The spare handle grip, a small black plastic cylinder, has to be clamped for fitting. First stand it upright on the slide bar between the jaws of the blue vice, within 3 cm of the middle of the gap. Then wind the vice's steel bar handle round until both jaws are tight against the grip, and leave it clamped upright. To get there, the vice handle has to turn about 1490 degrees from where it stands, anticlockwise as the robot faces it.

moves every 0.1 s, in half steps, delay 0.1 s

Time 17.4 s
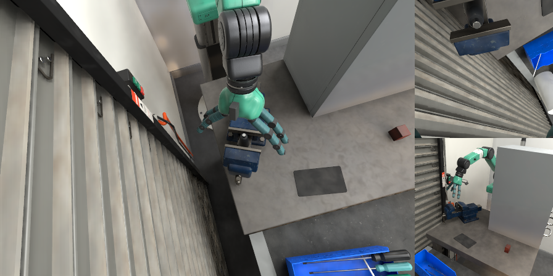C568 R502628292499591459588481456126t518399627i518602629m482602629r482399629e492560393

R481496438489558456500
R483498443489556456500
R482500445491556456500
R484504445491558456500
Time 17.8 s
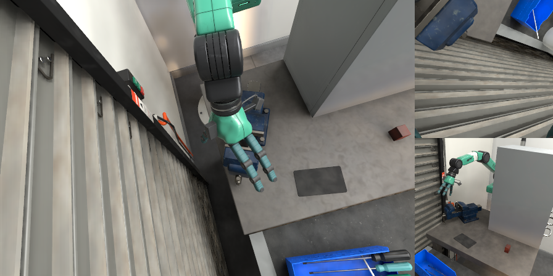C568 R498627279508586450552454428126t518399627i518602629m482602629r482399629e487568386

R486508445491558456500
R486514445491556456500
R485520441491556456500
R486526437491556456500
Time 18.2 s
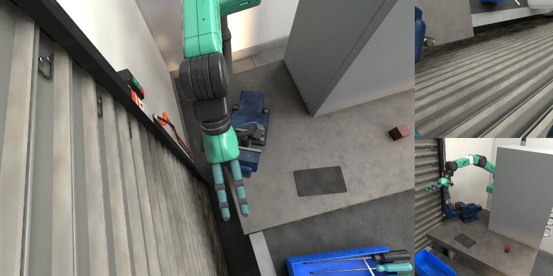C568 R495629269512580442507441420126t518399627i518602629m482602629r482399629e485575382

R487530439492550462500
R490530446492538470500
R493520467495522483500
hold
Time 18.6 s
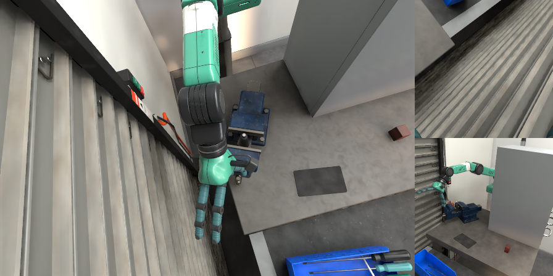C568 R493635257511574434467440427126t518399627i518602629m482602629r482399629e484590375

hold
hold
Ri500495505m500495505r500505505
Ri500489508m500489508r500510508
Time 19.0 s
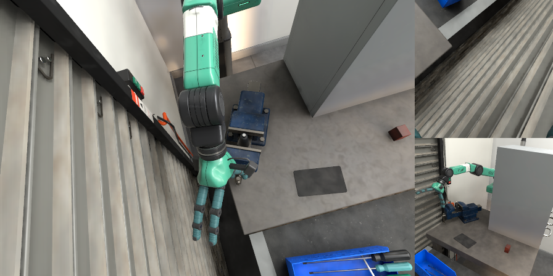C568 R492635256511574433465440428126t518399627i518601630m482601630r482399630e483593374

Ri500486510m500486510r500514510
Ri500485509m500485509r500515509
Ri500485508m500485508r500515508
Ri500484507m500484507r500516507
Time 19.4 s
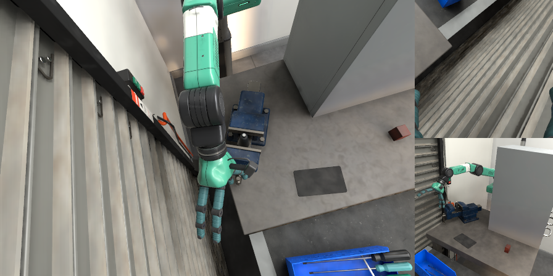C568 R492635256511574433465440428126t518399627i518583642m482583642r482417642e483593374

Ri500485506m500485506r500516507
Ri500488504m500488504r500516506
Ri500491503m500491503r500517505
Ri500493501m500493501r500517504
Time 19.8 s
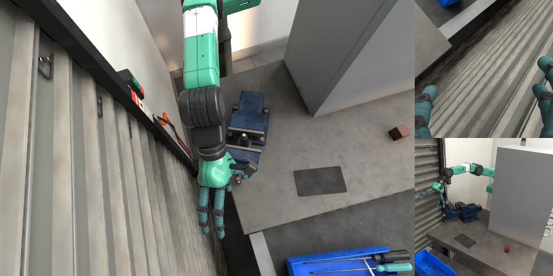C568 R492635256511574433465440428126t518399627i518567648m482567648r482437649e483593374

Ri500494500m500494500r500517503
Ri500495500m500495500r500517502
R502504498500500498500i500495500m500495500r500517501
R512530490500500486500i500494500m500494500r500517500
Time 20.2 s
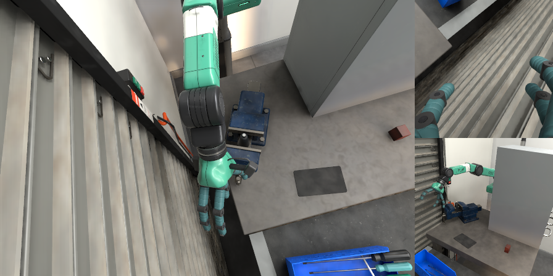C568 R493635256511574433465440428126t518399627i518560648m482560648r482458653e483593374

R523562481498498473500i500495500m500495500r500517499
R528592478497498467500i500495499m500495499r500517498
R527606480496498463500i500495499m500495499r500516497
R519614483493498465500i500495499m500495499r500516496
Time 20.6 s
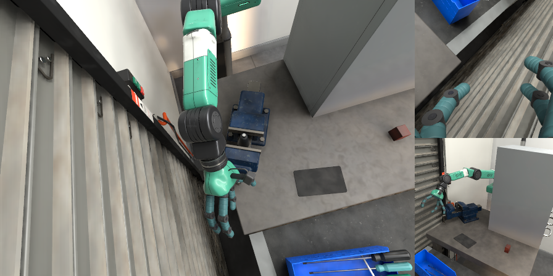C568 R499652252528568432453448429126t518399627i518553647m482553647r482479651e481606370

R502618486491500466500r500516495
R483608493492502472500r500515495
R471590504497500479500i500499500m500499500r500515494
R463566518505494493500r500513494
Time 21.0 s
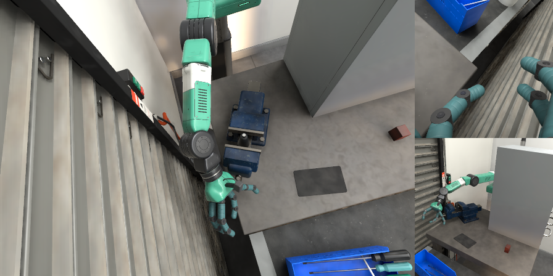C568 R498672251539559429443454431126t518399627i518550647m482550647r482495646e477618369

R459540530511488506500r500509494
R452512533515488519500r500505495
R444492532516490529500r500504496
R439476529515492535500r500503496
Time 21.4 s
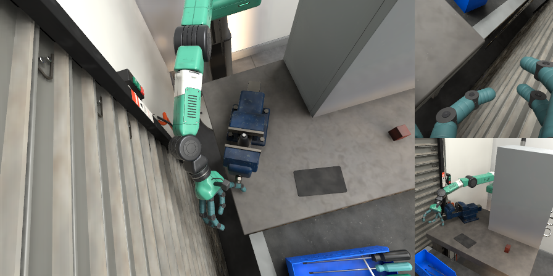C568 R487679255536568437451456425124t519409635i518550647m482550647r482507638e471621370

R439466527513492536500r500503496
R458474522508492526500r500503496
R481488517r500503496
R494496515503494505500r500503496
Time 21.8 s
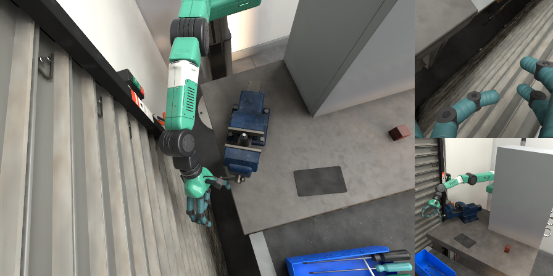C568 R479675257524577440459453422122t520412637i518550647m482550647r482511633e471616370

Rr500502496
Rr500502496
Rr500502496
R491488517506492503500r500502496
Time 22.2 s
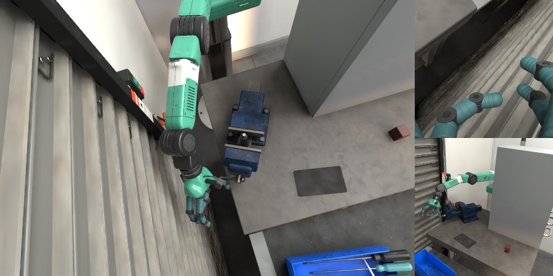C568 R479675257523577440459452423122t520412637i518550647m482550647r482513628e471615370

R482470522509492509500r500501496
R472458522508492515500r500501496
R464450521505492521500
R463458518505494521500r500500499
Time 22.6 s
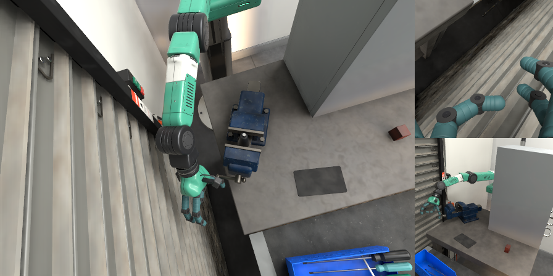C568 R475669258516580442463450421121t521412637i518550647m482550647r482515623e472611370

R459476514503494519500
R472470512501492506500
R507446509500492490500
R543424497494494477500
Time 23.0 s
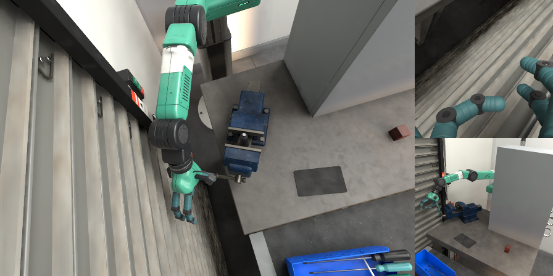C568 R470661260513580442466448421126t516403630i518550647m482550647r482515623e470607371

R568428490491498464500
R573454487492500458500
R577490484491500454500
R563512486493500465500
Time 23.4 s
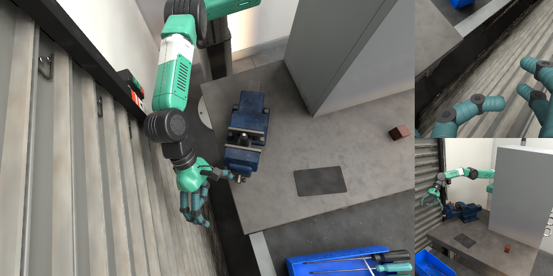C568 R483651257532571438455454424126t518399627i518550647m482550647r482515623e471604371

R531508493497500481500
hold
hold
R494502499500500502500
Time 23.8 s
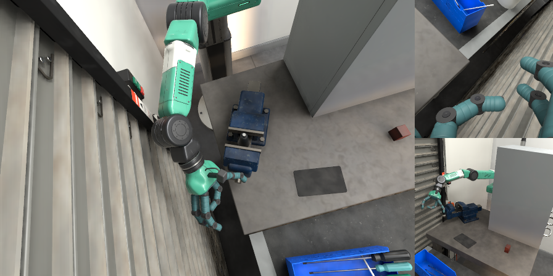C568 R490652256541565436449458425126t518399627i518550647m482550647r482515623e472607371

R470508497500502516500
R442518495497504530500
R437538490497506532500
R453560489496506528500
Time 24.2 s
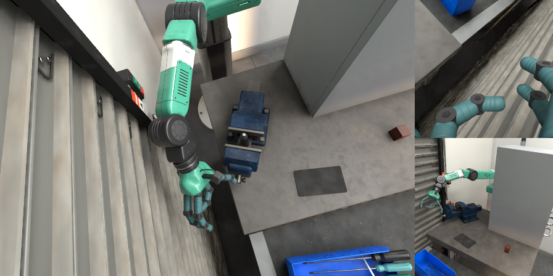C568 R480656255528570434455449427126t518399627i518550647m482550647r482515623e470608371

R479580493499504520500
R497582506504500511500
R506562525514494504500
R508530538522490499500
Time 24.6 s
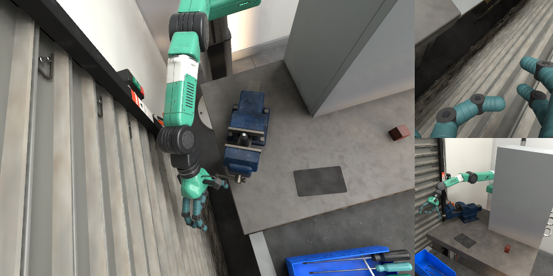C568 R478672256522575437461448424126t518399627i518550647m482550647r482515623e471614370

R501484533518492499500
R497454530512494500500
R505432523505496497500
R510434516499496492500
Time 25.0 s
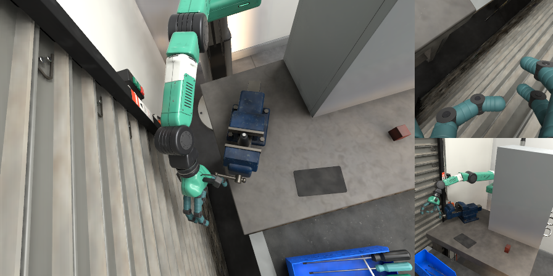C568 R478667258522579443461454420120t518413638i518550647m482550647r482515623e471611370

R490454502494498501500
R462472498492500515500
R452492509500498524500
R454502521510494524500
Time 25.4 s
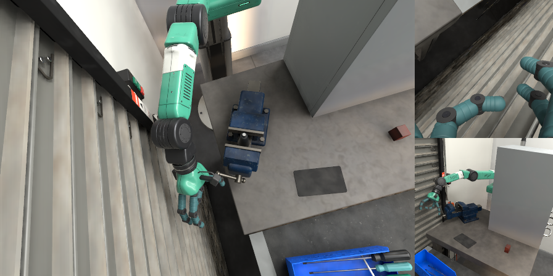C568 R473662258515578440465447423126t519403630i518550647m482550647r482515623e471607371

R475500518510496516500
R493500509
hold
hold
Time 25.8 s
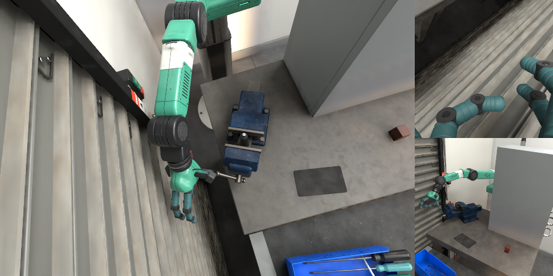C568 R469662260510582443469448420126t518399627i518550647m482550647r482515623e471606371

R515478492496500489500
R535456485492502476500
R551450484489502466500
R567458486490500460500
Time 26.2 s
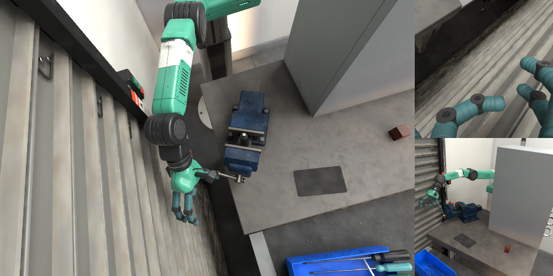C568 R474654258522576439462449423126t517399627i518550647m482550647r482515623e470605371

R581484488494500459500
R589512490498500459500
R586538493499498455500
R585562497497498453500
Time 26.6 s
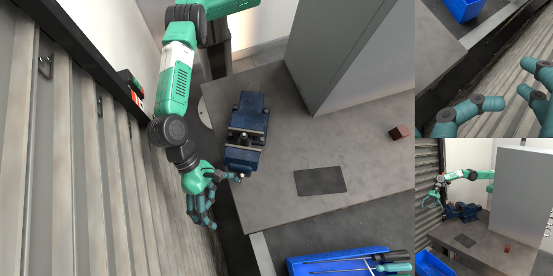C568 R490655256544565438451460423126t516406632i518550647m482550647r482515623e471610370

R573584497496500461500
R555596496496502475500
R529598494494506487500
R509588495492508497500
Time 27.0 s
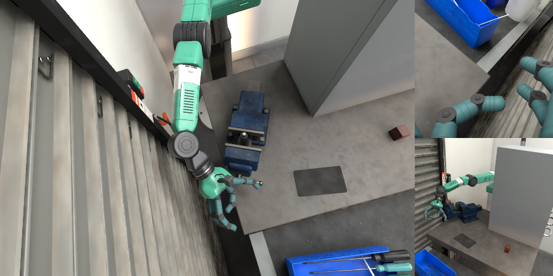C568 R500671254555552435442468425124t518409634i518550647m482550647r482515623e472623369

R494570497495506505500
R473562504500502516500
R445554516504492527500
R422542530507482535500
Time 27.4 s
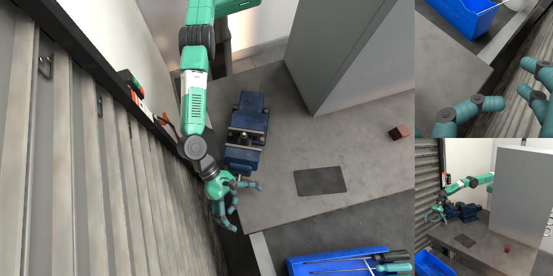C568 R500676254546560434441465427126t519405632i518550647m482550647r482515623e475622369

R494498501501500496500
R520480501495504481500
hold
hold
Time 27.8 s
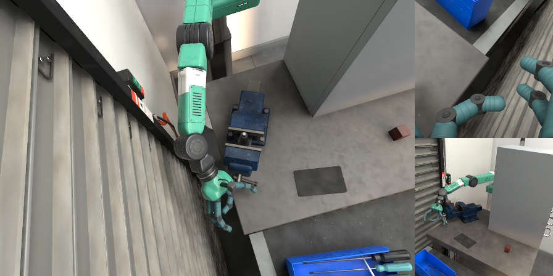C568 R499674254542563435441464428126t519405632i518550647m482550647r482515623e476620369

R494506501
R490504498
R498506500496494501500
R509504491488492500500
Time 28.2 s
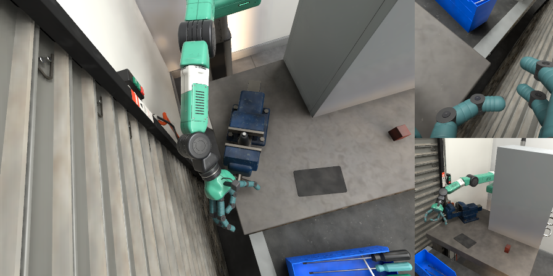C568 R499674254543562434442464427126t519401629i518550647m482550647r482515623e476620369

R517502484482492499500
R514502488
R507502495
hold
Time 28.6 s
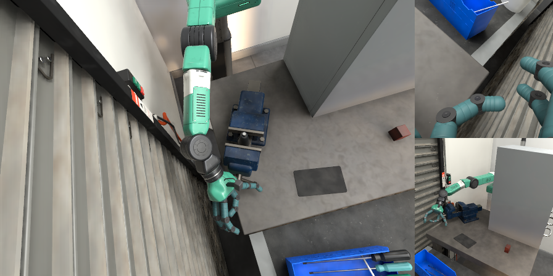C568 R502674252546557431444458429126t519399627i518550647m482550647r482515623e476624369

hold
R496514501499502494500
R491528503498504486500
R483540503495504479500
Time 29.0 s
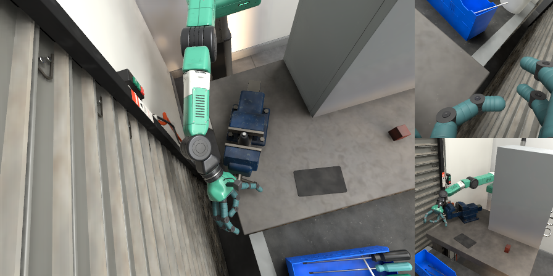C568 R501676252547554430441461430126t519400628i518550647m482550647r482515623e475625369

R477544506494502477500
R469532517503494496500
R461514530513484522500
R448496536521482544500
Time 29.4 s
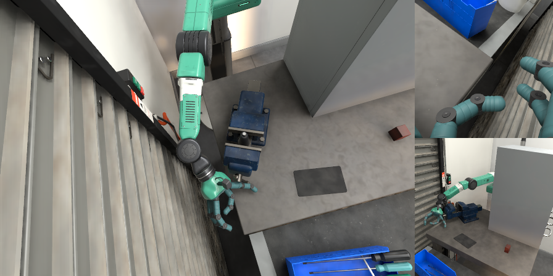C568 R496682254550554433441464427126t519406633i518550647m482550647r482515623e471627370

R433482542524484556500
R422460543521488558500
R425442539518492551500
R449434530511492534500
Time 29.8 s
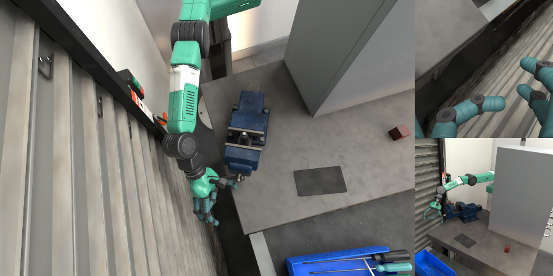C568 R481676259527578444459456420118t519415639i518550647m482550647r482515623e471615370

R476426523504492513500
R501424518500492498500
R514428514499494492500
R500448502494496497500
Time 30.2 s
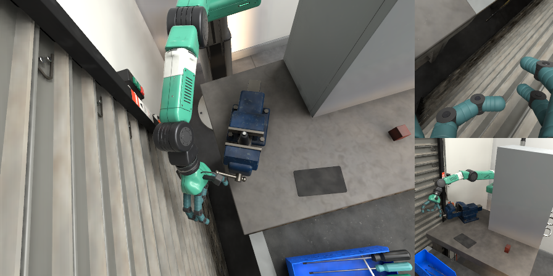C568 R479663259524579443460454420119t518415639i518550647m482550647r482515623e472607371

R475472494491500509500
R459490506497498518500
R454502519509496522500
R468502521510496516500
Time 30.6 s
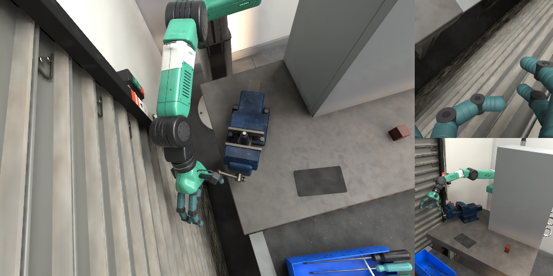C568 R474660259517579440464449422126t519403631i518550647m482550647r482515623e471605371

hold
R500500502502498502500
hold
hold
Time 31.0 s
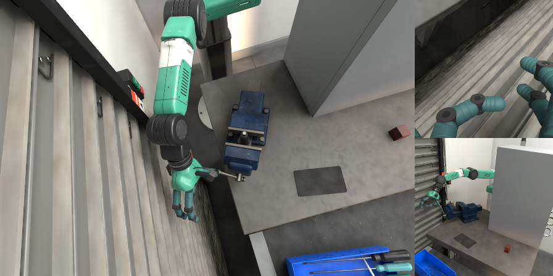C568 R471661261514581443468449420126t518399627i518550647m482550647r482515623e471604371

R513480494495502491500
R530460487491502482500
R551452486490500474500
R569458488493500469500
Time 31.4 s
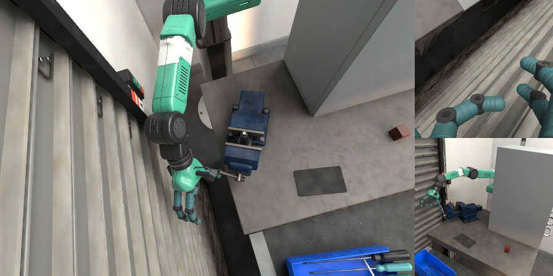C568 R475655259520578440464449422126t517399627i518550647m482550647r482515623e471603372

R588484494499500467500
R598512497501498468500
R602536496501498468500
R603550492499500469500
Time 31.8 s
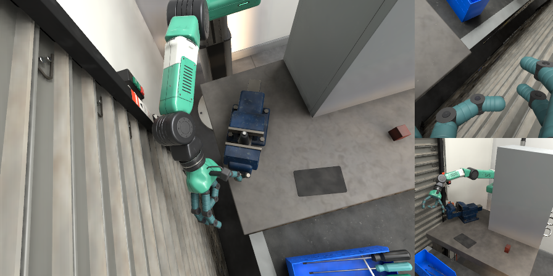C568 R491653257538570439455456422126t516406632i518550647m482550647r482515623e473604371

R587562487496504475500
R563572486493504481500
R526580488491506482500
R486580488490506484500
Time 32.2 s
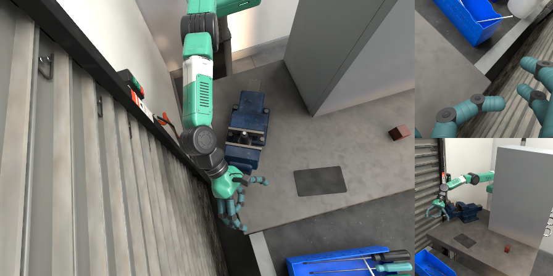C568 R507667254548559435446462425126t519399627i518550647m482550647r482515623e478617369

R467574493492506487500
R466560495492504489500
R472548500492502485500
R471542504493500483500
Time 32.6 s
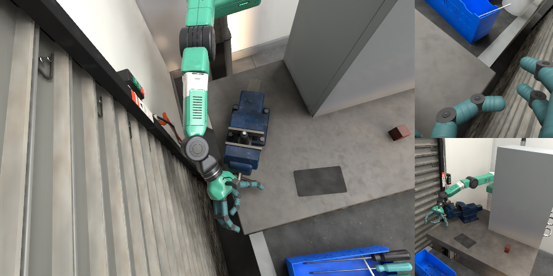C568 R502678253552550431439465429126t519399627i518550647m482550647r482515623e474627369

R463530515502494500500
R457516528514486525500
R443498538521484546500
R428482543523484558500
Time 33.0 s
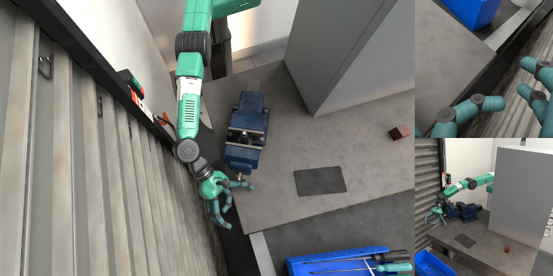C568 R493683256547562437447463424125t519409635i518550647m482550647r482515623e471625370

R420458544521488560500
R423442539518492551500
R449432530511494532500
R478430523504492511500
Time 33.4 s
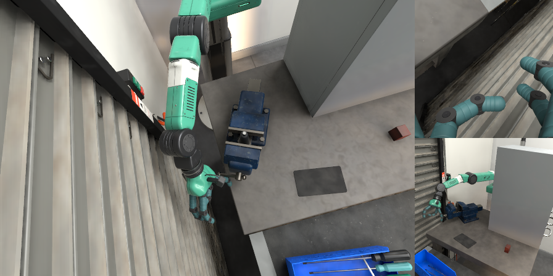C568 R479673260523581446461457419119t519415639i518550647m482550647r482515623e471612370

R505426517501492496500
R514432512499494492500
R498452502494496499500
R471476493490500511500
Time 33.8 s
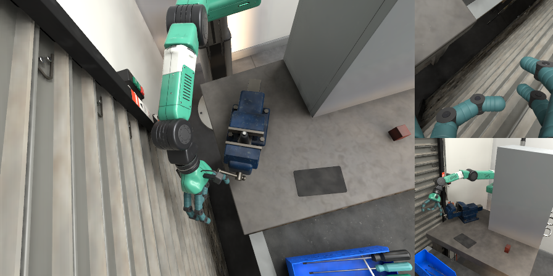C568 R479661259524578443461454420123t518411636i518550647m482550647r482515623e471607371

R456494507499498518500
R456504521509496522500
R473502520510496516500
R491500509
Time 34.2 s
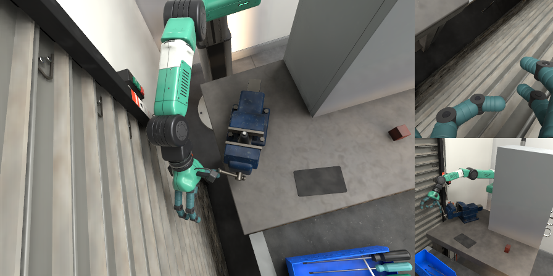C568 R471660261514582444467450419126t518399627i518550647m482550647r482515623e471604371

hold
hold
R513480494495500491500
R530460487491502482500
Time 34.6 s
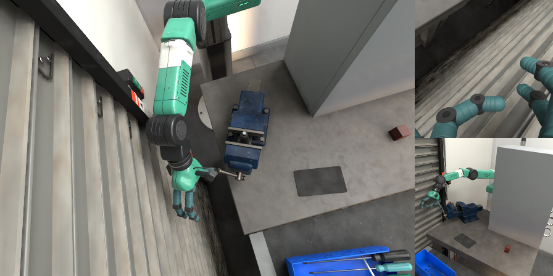C568 R472660261516581444467451419126t518399627i518550647m482550647r482515623e470604371

R551452486490502474500
R571460489493500469500
R588484494499498467500
R596510497501498468500
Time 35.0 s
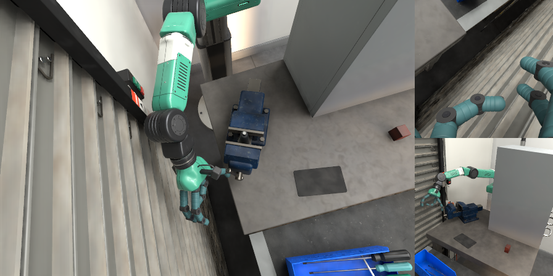C568 R485652259532574440458454422126t516401629i518550647m482550647r482515623e472603371

R602534496501498468500
R604550492499500469500
R591564488496504475500
R565572486493506481500
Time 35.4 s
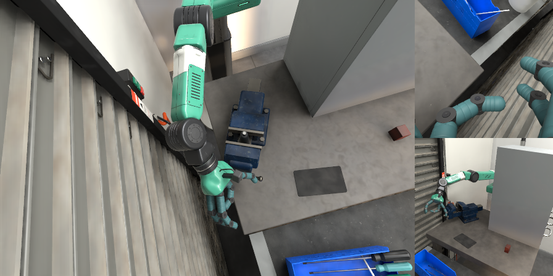C568 R503660256546565439450462422126t517407633i518550647m482550647r482515623e477611370

R526578488491506482500
R485582490490506484500
R467574491492506487500
R467560493492504489500
